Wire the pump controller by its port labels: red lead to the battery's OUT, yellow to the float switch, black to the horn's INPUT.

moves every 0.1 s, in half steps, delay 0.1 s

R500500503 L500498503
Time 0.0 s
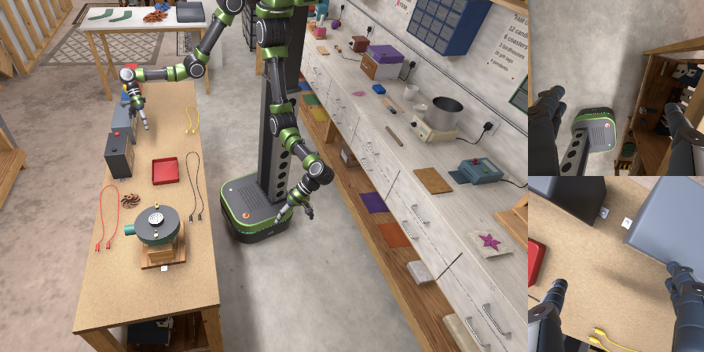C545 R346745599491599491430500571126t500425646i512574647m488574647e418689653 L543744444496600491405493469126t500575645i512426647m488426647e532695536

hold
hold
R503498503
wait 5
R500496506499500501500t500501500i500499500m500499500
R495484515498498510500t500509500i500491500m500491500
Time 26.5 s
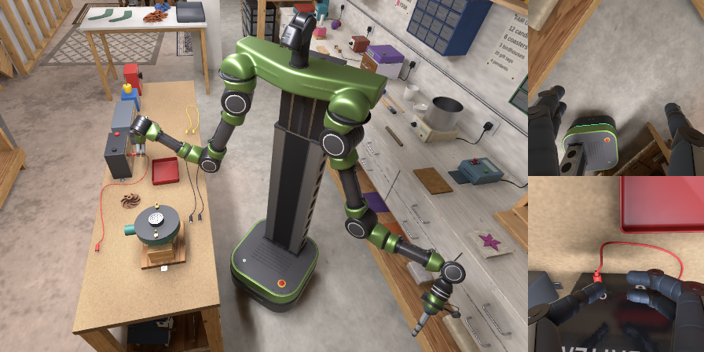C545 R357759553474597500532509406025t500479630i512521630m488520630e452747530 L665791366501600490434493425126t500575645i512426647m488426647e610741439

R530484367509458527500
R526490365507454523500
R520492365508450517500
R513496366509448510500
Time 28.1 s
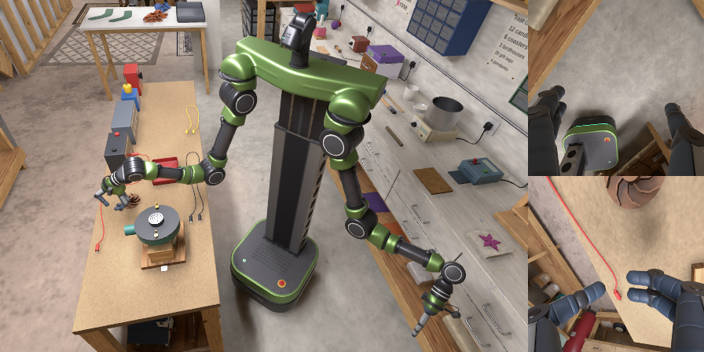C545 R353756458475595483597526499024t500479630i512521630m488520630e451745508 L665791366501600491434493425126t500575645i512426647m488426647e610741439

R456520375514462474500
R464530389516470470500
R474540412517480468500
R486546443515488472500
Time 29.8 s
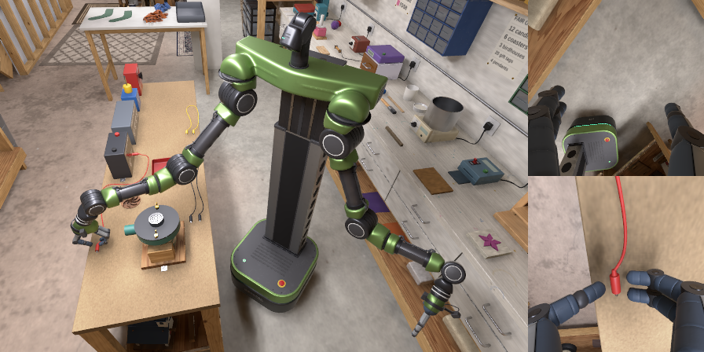C545 R344778429508600495596494528024t500479630i512521630m488520630e427722487 L665791366501600491434493425126t500575645i512426647m488426647e610741439

R501522501
hold
Rt500503501i500496500m500496500
Ri500495500
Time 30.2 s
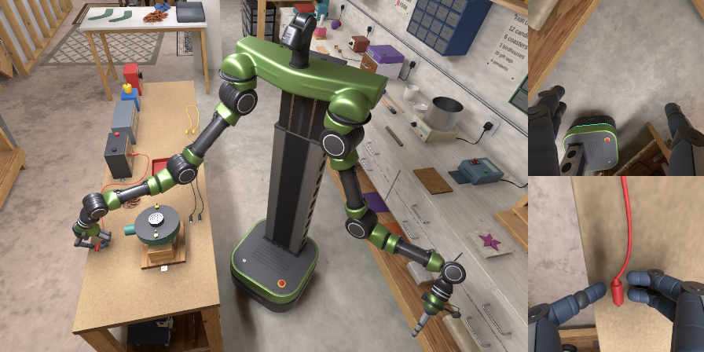C545 R344781429507600494596495528023t500480628i512521630m488520630e427722487 L666791366501600490434493425126t500575645i512426647m488426647e610741439

Rt500503501i500495500m500495500
Rt500503501i500495500m500495500
Ri500495500m500495500
Rt500503502i500495500m500495500
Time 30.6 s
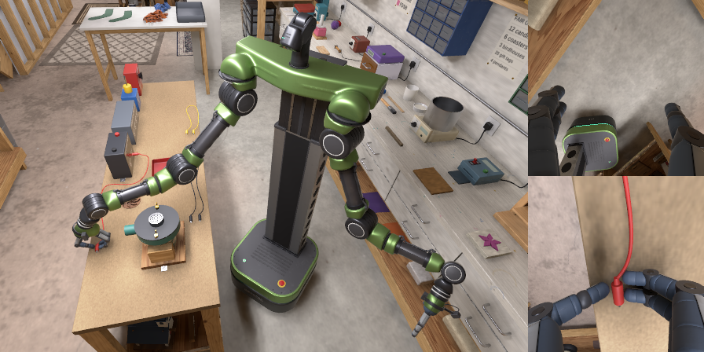C545 R343782428507600494596495528014t500484628i512515630m488515630e427722487 L665791366501600491434493425126t500575645i512426647m488426647e610741439

Rt500498502i500495500m500501500
Ri500495500m500501500
Ri500495500
Ri500495500
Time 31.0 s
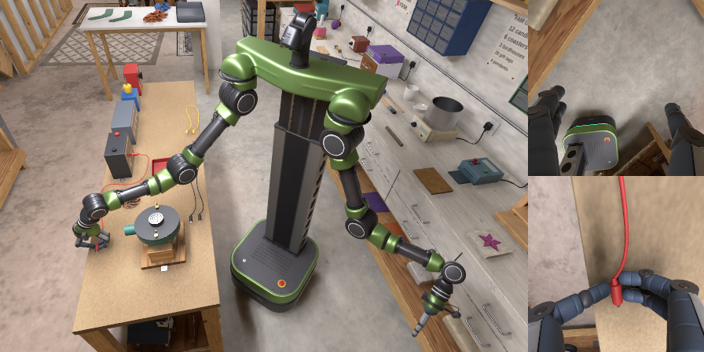C545 R343782429507600494596495528010t500485628i512511631m488514631e427722487 L666791366501600491434493425126t500575645i512426647m488426647e610741439

Ri500495500
Ri500494500
hold
Ri500494500
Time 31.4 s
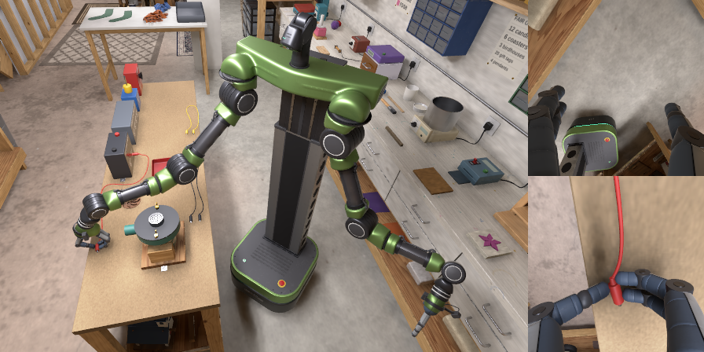C545 R344782429507600494596495528010t500484628i512507631m488514631e427722487 L666791366500600491434493425126t500575645i512426647m488426647e610741439

Rt500499501i500494499
Ri500496499
Rt500504498i500496497m500496498
Rt500509495i500492495m500492496
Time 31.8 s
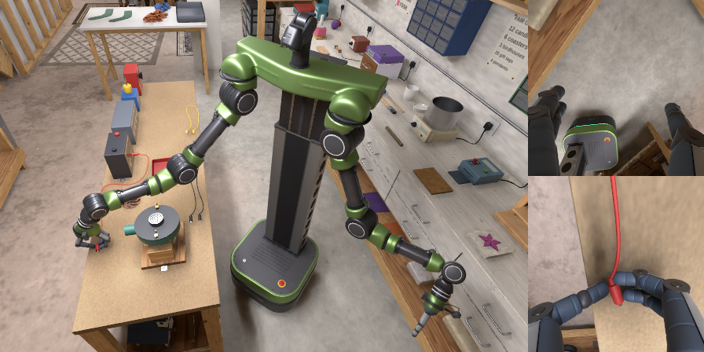C545 R344781429507600494596495528009t500483628i512505631m488514631e427722487 L666791366500600491434493425126t500575645i512426647m488426647e610741439

Rt500512493i500489493m500490495
R501504504
R501498504
R501494504
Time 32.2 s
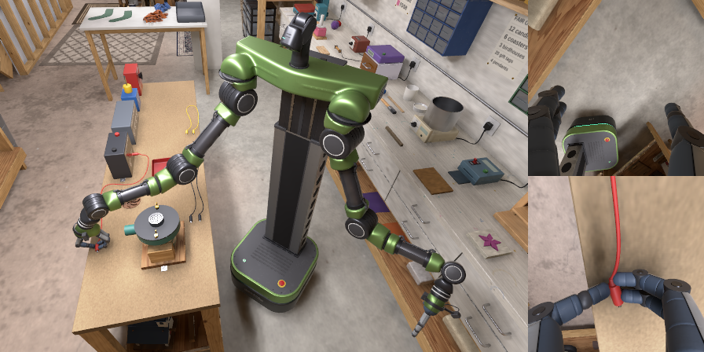C545 R344782429507600494596495528006t500485627i512505630m488512629e427722487 L665791366501600491434493425126t500575645i512426647m488426647e610741439

R501488504
R501482501
R501476501
R501472501
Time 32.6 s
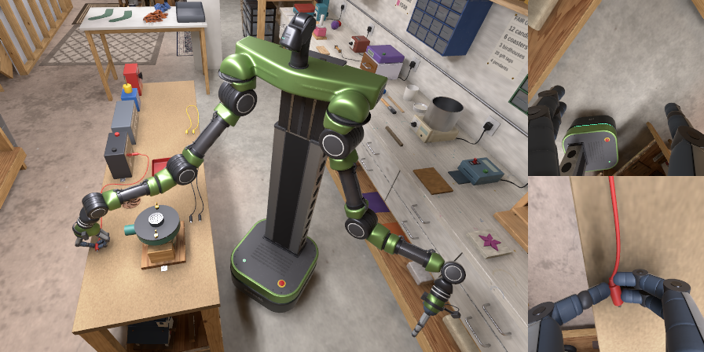C545 R344781429508600494596494528006t500485627i512505630m488512630e427722487 L665791366501600491434493425126t500575645i512426647m488426647e610741439

R500470503
R500480503
R500488503
hold
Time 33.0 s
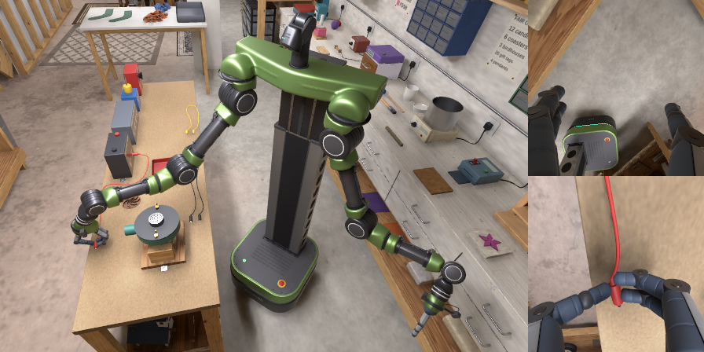C545 R344776429507600494596495528005t500486626i512505631m488512630e427722487 L665791366501600491434493425126t500575645i512426647m488426647e610741439

hold
hold
R500484503
R500466503499500501500
R504446504495502510500
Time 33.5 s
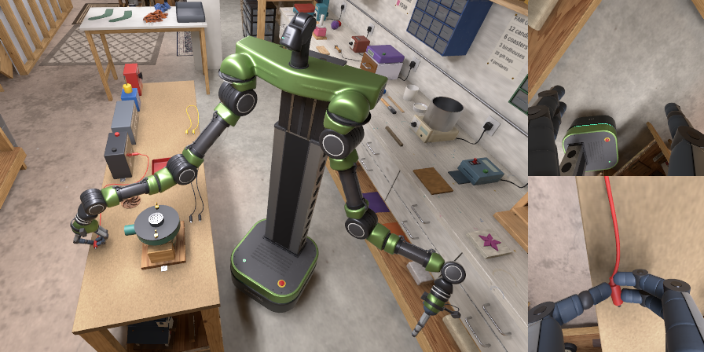C545 R344775429508600494596494528005t500486626i512505631m488512630e427722487 L665791366501600491434493425126t500575645i512426647m488426647e610741439

R511432509489506518500
R521410514486520523500
R529390520485534528500
R536376524482542527500
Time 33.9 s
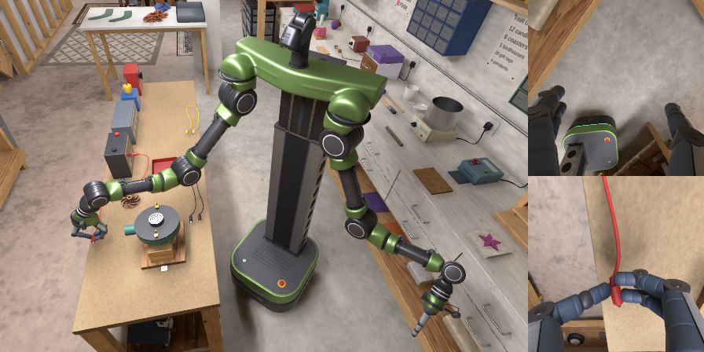C545 R345764430499599489597504524005t500486626i512505631m488512630e432727490 L665791366501600491434493425126t500575645i512426647m488426647e610741439

R540372526478548526500
R541370527475550523500
R541370527474552519500
R540370529474554513500
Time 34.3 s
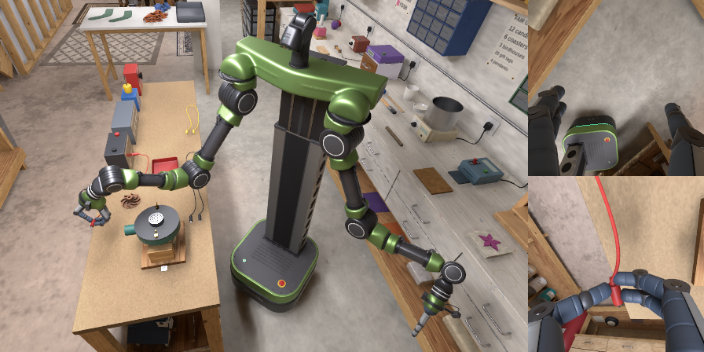C545 R351743433479596480598521497005t500486626i512505631m488512630e440734492 L665791366501600491434493425126t500575645i512426647m488426647e610741439

R540378526477554507500
R533398524478542506500
R525422518483528505500
R514454512490514504500
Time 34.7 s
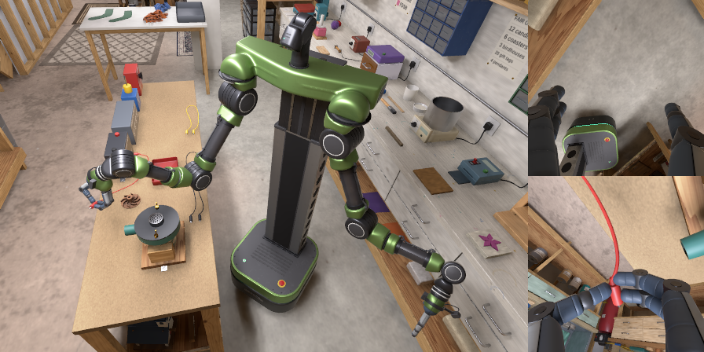C545 R358722437465590475590525465005t500486626i512505631m488512630e441733489 L665791366501600491434493425126t500575645i512426647m488426647e610741439

R505478506
hold
hold
hold
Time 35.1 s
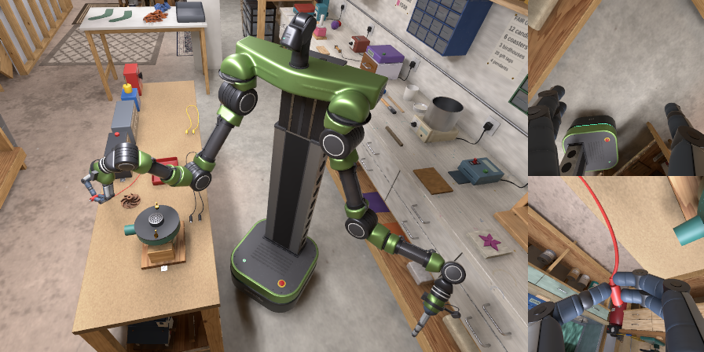C545 R359716438462588473587525458005t500486626i512505631m488512630e441732488 L665791366501600491434493425126t500575645i512426647m488426647e610741439

hold
R500494503 L500492503
R500480503e500482500 L500480503e500482500
R500462503e500464500 L500462503e500464500
R498448504e500450500 L500448503e500450500
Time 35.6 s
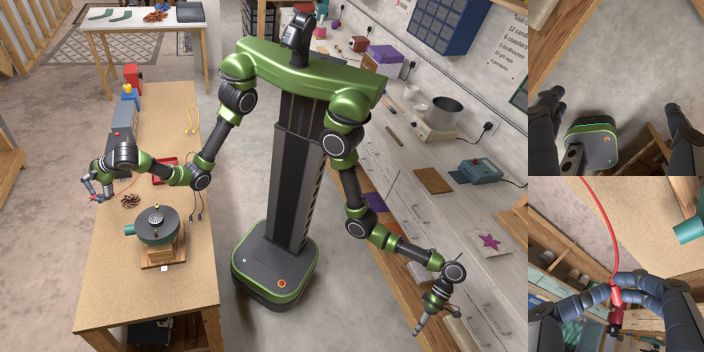C545 R359715438462589473587525458005t500486626i512505631m488512630e440731487 L665790366501600491434493425126t500575645i512426647m488426647e610741439

R500446506e500448500 L500444503e500446500
R498452504e503452503 L500450503e500448500
R500468503e503466503 L499468501e499464499
hold
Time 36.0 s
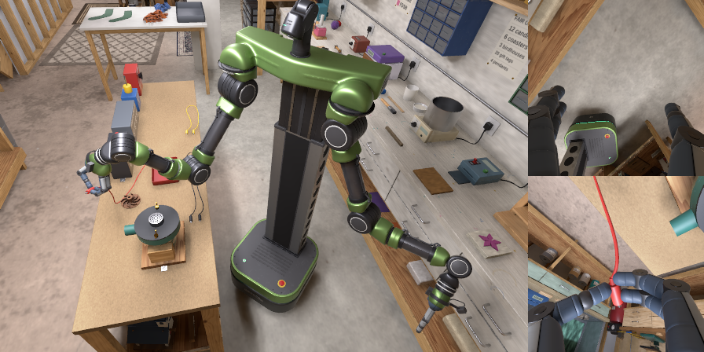C545 R359705438462589473587525458005t500486626i512505631m488512630e440723487 L666780366501600490434493425126t500575645i512426647m488426647e610732440

hold
hold
hold
hold
hold
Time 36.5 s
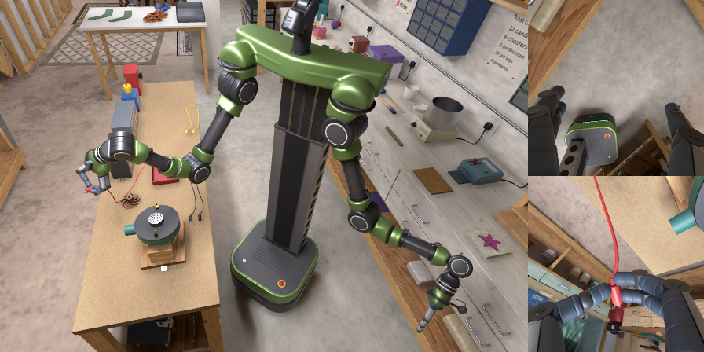C545 R359705438462589473587525458005t500486626i512505631m488512630e441720488 L665780366501600491434493425126t500575645i512426647m488426647e610730439

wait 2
B497497500
B492493500
B487489500
B482485500
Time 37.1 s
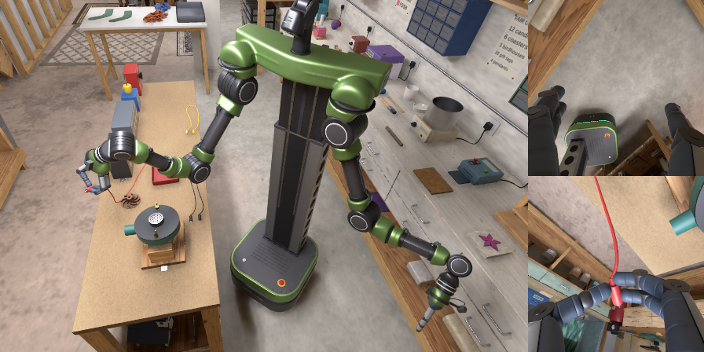C545 R359705439462589473587525458005t500486626i512505631m488512630e440720489 L665780367501600491434494425126t500575645i512426647m488426647e610730441

B477480500
B472476500
L500496503 B468473500
B465470500
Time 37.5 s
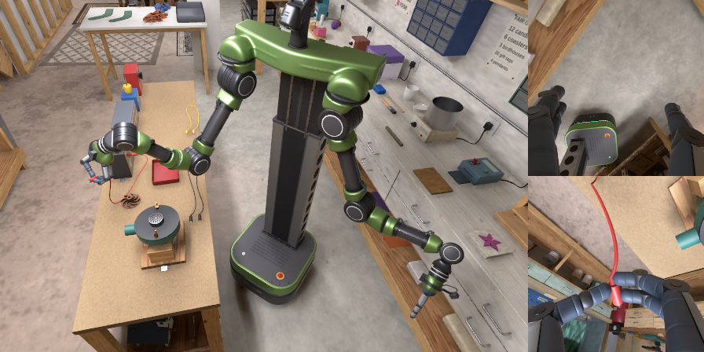C545 R357704453462589473587525458005t500486626i512505631m488512630e438721502 L663780381501600491434493425126t500575645i512426647m488426647e608730454

B461467501
B458464501
B454461500
B452458500
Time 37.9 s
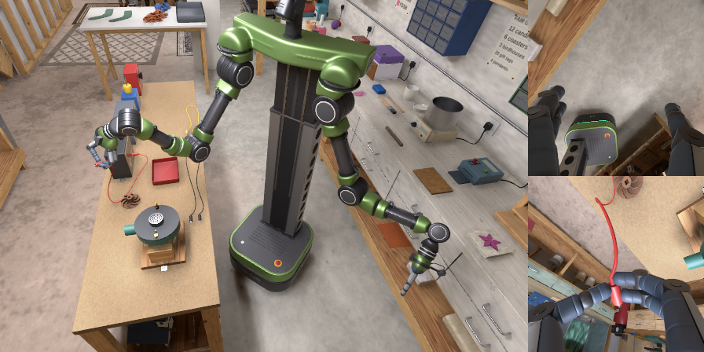C545 R355705474462589473588525458005t500486626i512505631m488512630e436720524 L661780402501600491434493425126t500575645i512426647m488426647e606730476

B449456500
B448455500
B446454500
B445454501
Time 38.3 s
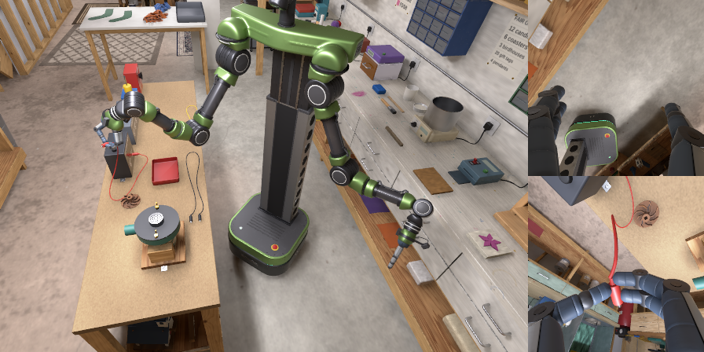C545 R350705503462589473587524458005t500486626i512505631m488512630e431720552 L657779431501600491434493425126t500575645i512426647m488426647e601730504

B444453501
B445453500
B445453500
B446453500
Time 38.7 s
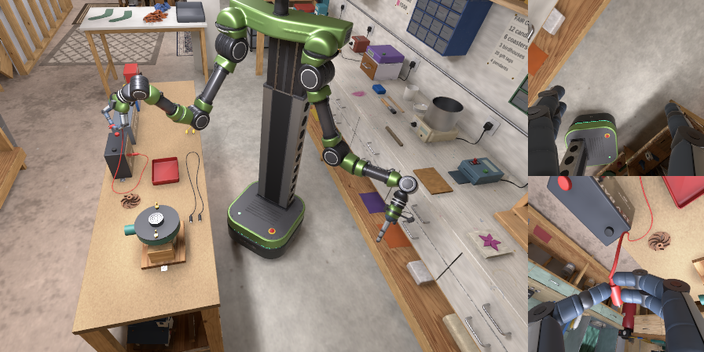C545 R347704534462589473588525458005t500486626i512505631m488512630e427720583 L653780463501600491434493425126t500575645i512426647m488426647e597730536

B447454500
B449456500
B451458501
B453460501
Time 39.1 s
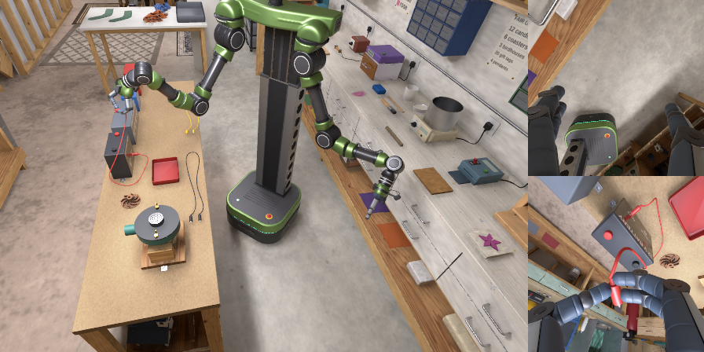C545 R342705564462589473588524458005t500486626i512505631m488512630e423720614 L648779493501600490434493425126t500575645i512426647m488426647e593730566

B456463500
B459465500
B463468500
B467472500
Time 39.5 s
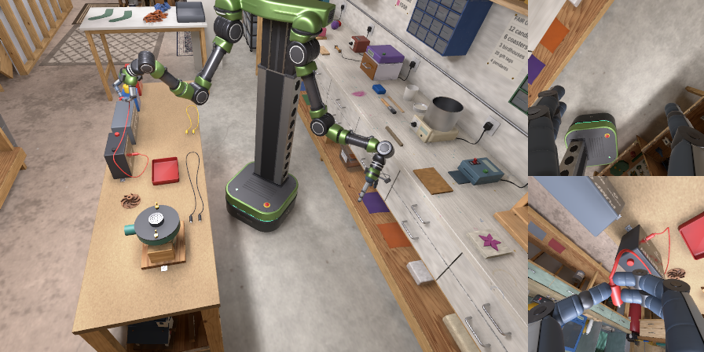C545 R339704590462589473588524459005t500486626i512505631m488512630e419720639 L645779519501600490434493425126t500575645i512426647m488426647e590730591

B472476500
B476479500
B480483500
B485487500
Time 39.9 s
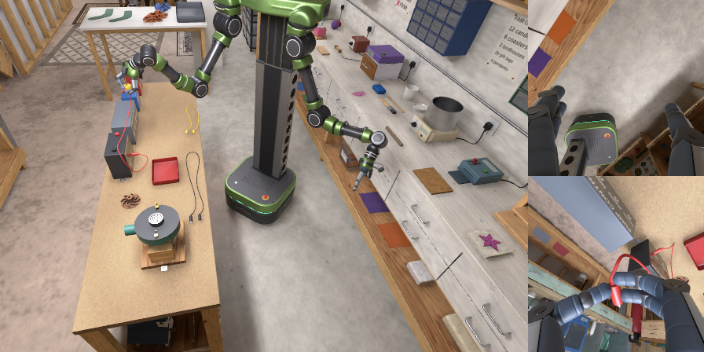C545 R336704606462589473588524459005t500486626i512505631m488512630e417720655 L642779535501600490434493425126t500575645i512426647m488426647e587730608

B490492500
B495496500
hold
hold
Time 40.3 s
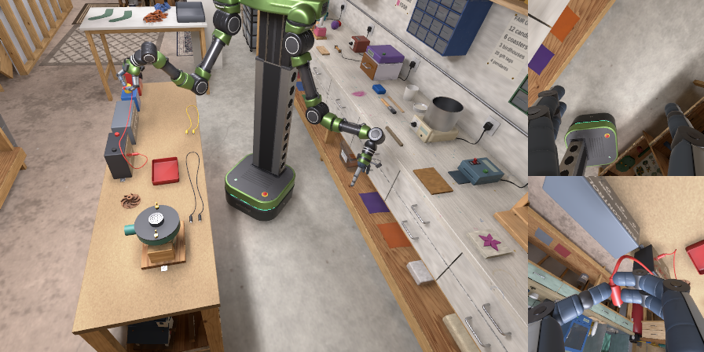C545 R335704613462589473588524459005t500486626i512505631m488512630e416720662 L642779542501600490434493425126t500575645i512426647m488426647e586730614

hold
hold
hold
hold
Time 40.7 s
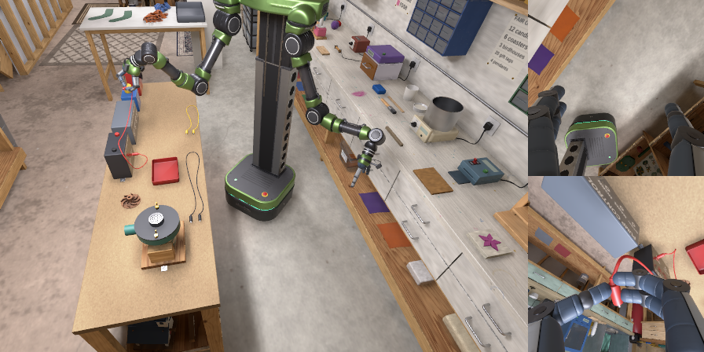C545 R335705612462589473588525459005t500486626i512505631m488512630e416720662 L642780541501600491434493425126t500575645i512426647m488426647e586730614

hold
hold
R507520499500500497500
R516542499499504493500
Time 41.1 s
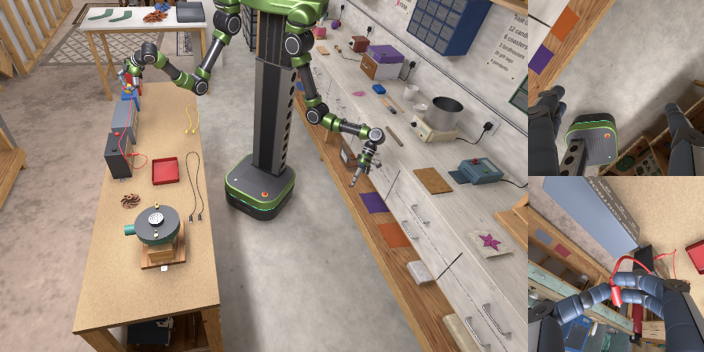C545 R335704612462589473588525459005t500486626i512505631m488512630e416720662 L642779541501600491434493425126t500575645i512426647m488426647e586730614

R528576498489514485500
R536598497481528479500
R541616498476538473500
R543622496474544472500
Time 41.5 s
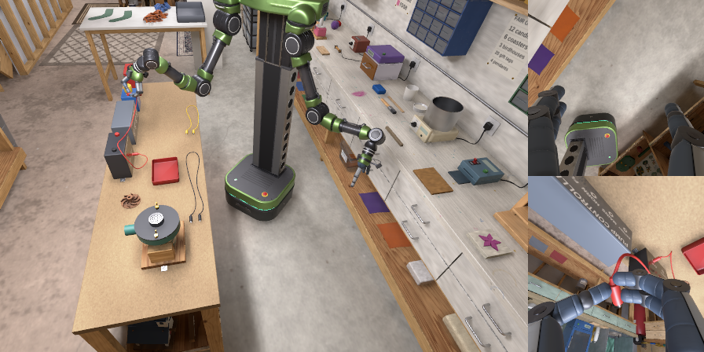C545 R339713611466590472587519454005t500486626i512505631m488512630e420724664 L642780541501600491434493425126t500575645i512426647m488426647e586730614

R544624495477544469500
R544624495479544465500
R544624495479544459500
R541622495477546456500
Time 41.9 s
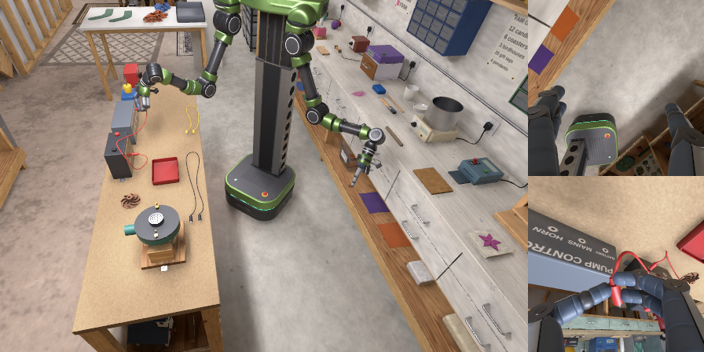C545 R346734610473590467574497432005t500486626i512505631m488512630e427729669 L642780541501600491434493425126t500575645i512426647m488426647e586730614

R534616496474548453500
R529610496474548451500
R514606495484542453500
R499598490495534456500
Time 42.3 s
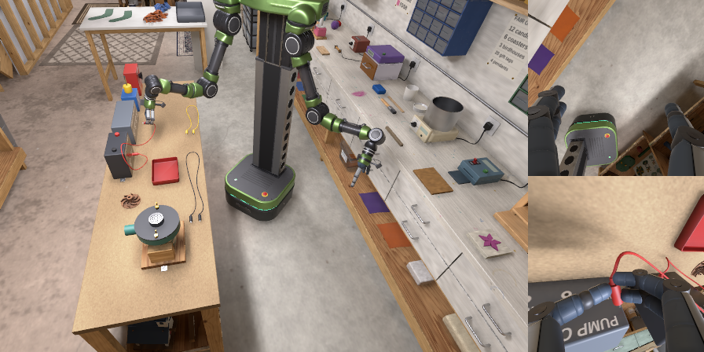C545 R354757608488590458544467417005t500486626i512505631m488512630e428730672 L642780541501600491434493425126t500575645i512426647m488426647e586730614

R476572489501520469500
R464542490501510483500
R468516494
R482504501
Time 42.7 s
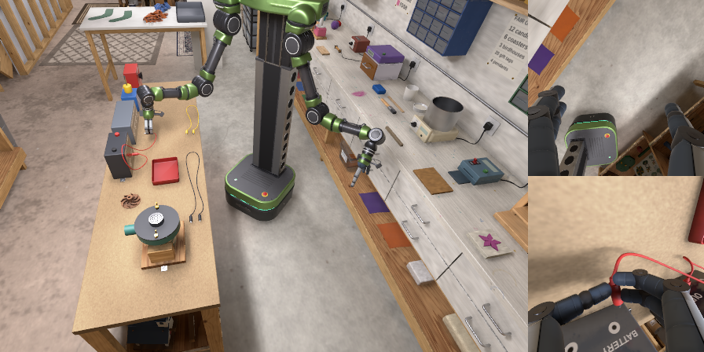C545 R352771606500590457523458412005t500486626i512505631m488512630e421727670 L642780541501600491434493425126t500575645i512426647m488426647e586730614

R494500503500500500500
hold
hold
hold
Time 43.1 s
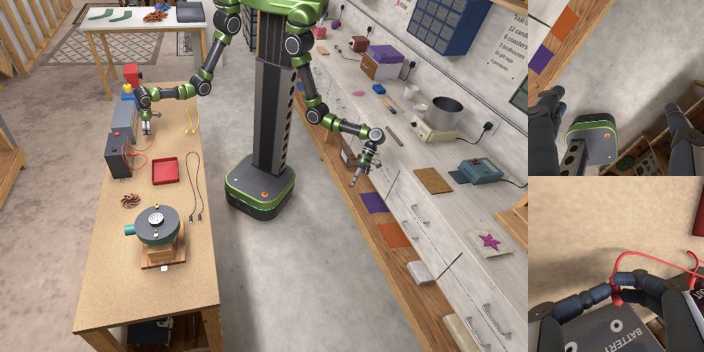C545 R350772606501590457522458412005t500486626i512505631m488512630e419725669 L642779541501600491434493425126t500575645i512426647m488426647e586730614

R487498501500504497500t500511494i500488493m500490495
R475498499500510494500t500512493i500488492m500490494
R463498498500514494500
R460500498500516494500i500487492
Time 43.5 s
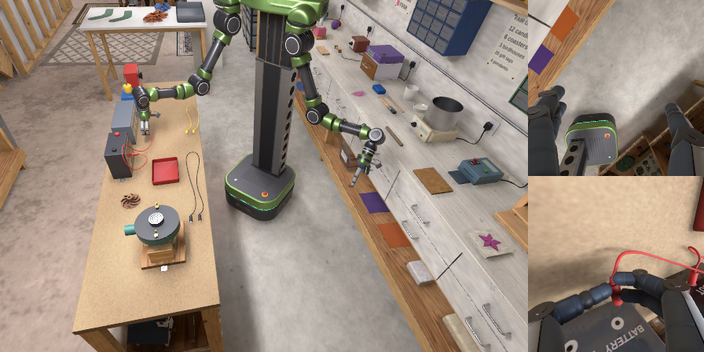C545 R347772605501590457518458411004t500487626i512505631m488511630e418724668 L642780541501600491434493425126t500575645i512426647m488426647e586730614

R463500498
R468500497
R473498497t500508496i500489493m500492495
R478498496t500506498i500491494m500493496
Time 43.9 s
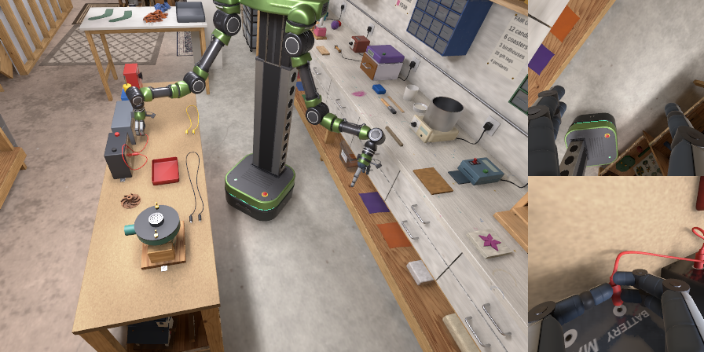C545 R341772605501590457512457410004t500488625i512505631m488511630e412720665 L642779541501600491434493425126t500575645i512426647m488426647e586730614

R479498498t500503500i500493496m500495498
R478496496t500501501i500495497m500498499
R475498496t500500501i500496497m500499499
R472498496
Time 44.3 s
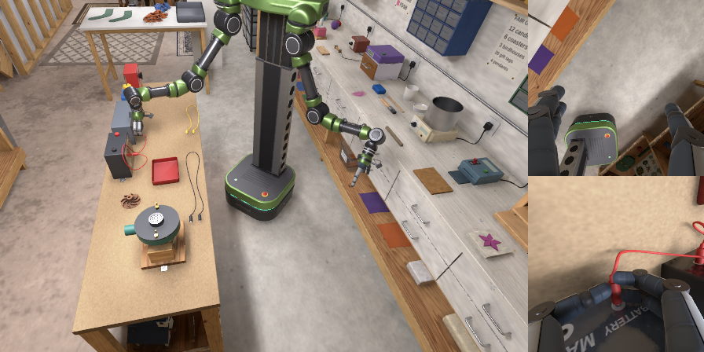C545 R339772604501590457512458410005t500486627i512505632m488511630e409717664 L642780542500600490434493425126t500575645i512426647m488426647e586730614

R475498499m500499500
Rt500502500
Ri500495497m500498500
Rt500503499
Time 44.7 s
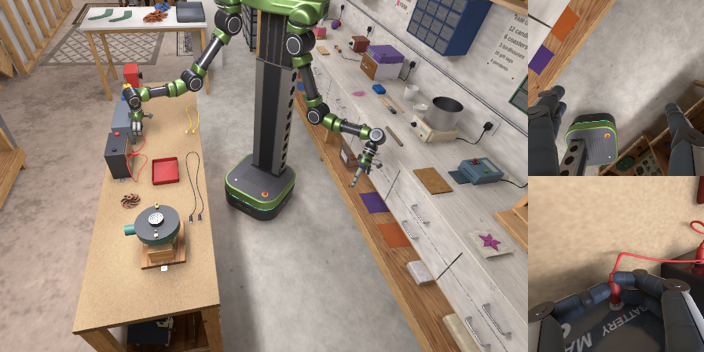C545 R339772603502591458513458410005t500486627i512505632m488511629e408716663 L643780542500600491434493425126t500575645i512426647m488426647e586730615

hold
Rt500504499i500494496m500497499
R479496500498500504500i500493496
R486498502498494507500t500505498
R490498501497490511500i500492495m500496498
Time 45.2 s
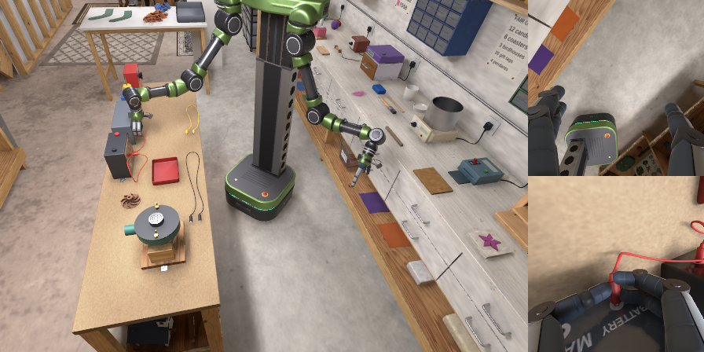C545 R339772603502591458513458410005t500486627i512505632m488511629e408716663 L642780542500600491434493425126t500575645i512426647m488426647e586730615

R491498502498486513500
R490498504499488511500t500502500i500495497m500499500
R484498504
R480498502
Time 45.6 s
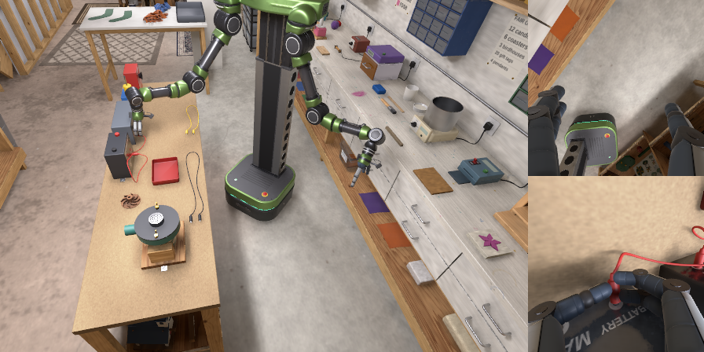C545 R339772604499590457521458412004t500487627i512506632m488510629e411719665 L642780541501600491434493425126t500575645i512426647m488426647e586730614

R476498500
R472498499
R469498499
R469496499
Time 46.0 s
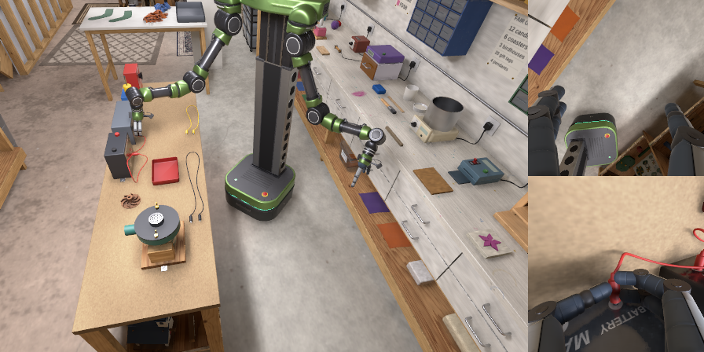C545 R339772604499590457523459412005t500487628i512506632m488510630e411718664 L642780541500600491434493425126t500575645i512426647m488426647e586730614

hold
hold
R477496499
R484498501
R490498501
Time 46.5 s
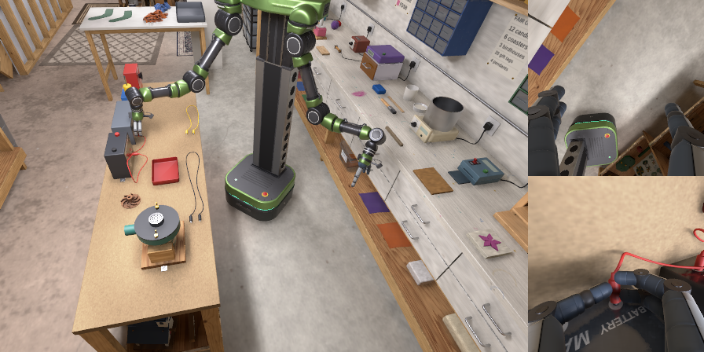C545 R339773604499591457523459412005t500487628i512507632m488511630e410718664 L643780542500600490434493425126t500575645i512426647m488426647e586730615

R494498500t500501500
Rt500499501i500498498m500501500
R493500501t500495501i500507498m500506500
R493500501499500501500t500493502i500513499m500509501
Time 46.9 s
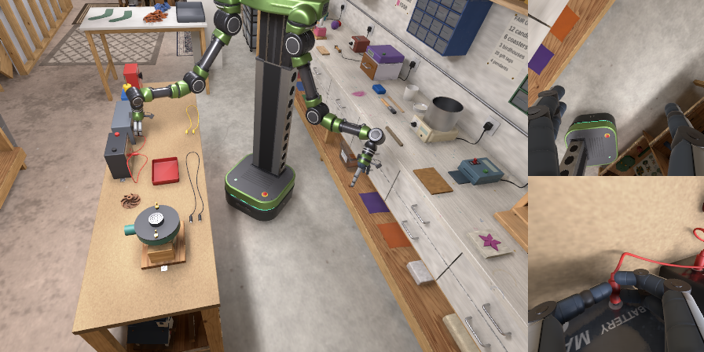C545 R339772604498590457523459412005t500487628i512507632m488511630e412719665 L642780541501600491434493425126t500575645i512426647m488426647e586730614

R493498501t500493502i500513499m500509501
Rt500496501i500511500m500505501
Ri500504500m500502500
hold
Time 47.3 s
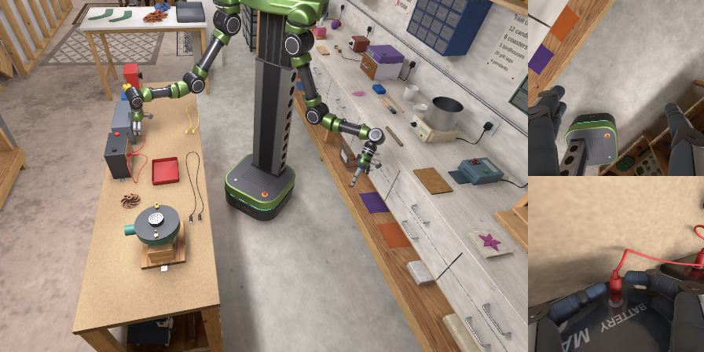C545 R337773604498590457523458412023t500479630i512520631m488520631e411719665 L641779541501600491434493425126t500575645i512426647m488426647e586730614

Ri500499500
hold
Ri500499500
hold
